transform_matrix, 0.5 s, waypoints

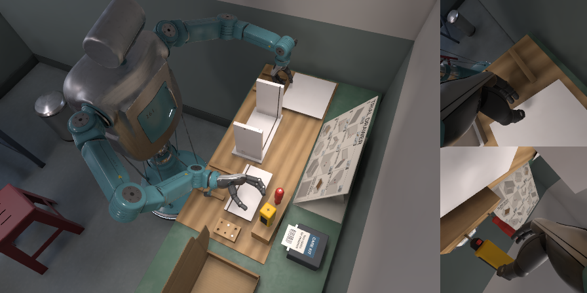R 626 -164 187, 90 -43 -3, 43 90 3, 66, tips 15 6 125, 21 87 125, 4 88 125. L 511 488 71, 57 6 -82, 81 9 57, 26, tips 15 -27 124, 21 -67 126, 4 -68 125. Base. Camera 790 -505 1172, -32 42 -85, 89 45 -11
right matrix: -0.012 0.430 0.903 0.626 0.040 0.902 -0.430 -0.164 -0.999 0.031 -0.028 0.187; gripper: 0.066; thumb: 0.015 0.006 0.125; index: 0.021 0.087 0.125; middle: 0.004 0.088 0.125
left matrix: -0.112 0.815 0.569 0.511 0.994 0.092 0.064 0.488 -0.001 0.573 -0.820 0.071; gripper: 0.026; thumb: 0.015 -0.027 0.124; index: 0.021 -0.067 0.126; middle: 0.004 -0.068 0.125
base: 0.000 0.000 0.000

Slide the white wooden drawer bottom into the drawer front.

right matrix: -0.009 0.423 0.906 0.626 0.038 0.906 -0.422 -0.164 -0.999 0.030 -0.024 0.187; index: 0.021 0.087 0.126; middle: 0.004 0.087 0.126
left matrix: -0.114 0.813 0.571 0.524 0.994 0.094 0.063 0.488 -0.002 0.574 -0.819 0.036; thumb: 0.015 -0.027 0.125; middle: 0.004 -0.067 0.126
